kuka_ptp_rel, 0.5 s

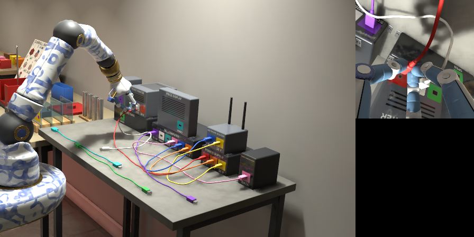R joints -3 30 33 92 -45 42 -36, 616 221 119, 50 2 -87, -5 100 -1, 4, tips 0 -20 144, 2 2 145, -7 1 146. Torso joints 414. Base. Camera -424 -1419 653, 59 75 -28, 80 -60 6

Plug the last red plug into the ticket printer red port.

PTP_REL {A1 0.05, A2 1.11, A3 0.15, A4 -1.56, A5 0.22, A6 0.38, A7 -0.96}
GRIP(30.3)
SET_thumb({thumb_x 0.0, thumb_y -2.0, thumb_z 1.5})
SET_index({index_x 1.5, index_y 1.0, index_z 3.0})
SET_middle({middle_x -2.0, middle_y 1.0, middle_z 3.0})
